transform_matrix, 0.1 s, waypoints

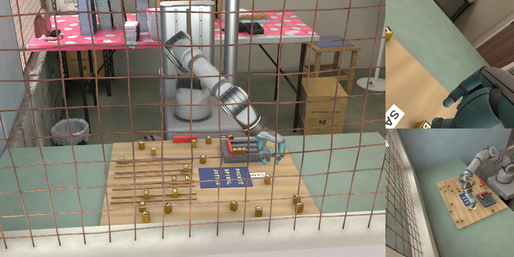R 541 180 81, 1 1 -100, 5 100 1, 10, tips 13 23 104, 13 56 105, 6 36 62. Base. Camera 1625 -118 743, -89 7 -45, 8 100 -1
matrix: -0.999 0.045 0.010 0.541 0.045 0.999 0.013 0.180 -0.010 0.014 -1.000 0.081; gripper: 0.010; thumb: 0.013 0.023 0.104; index: 0.013 0.056 0.105; middle: 0.006 0.036 0.062
base: 0.000 0.000 0.000

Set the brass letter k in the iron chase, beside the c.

matrix: -0.946 0.323 0.019 0.565 0.324 0.946 0.014 0.189 -0.014 0.020 -1.000 0.082; index: 0.013 0.055 0.105
base: 0.000 0.001 0.000
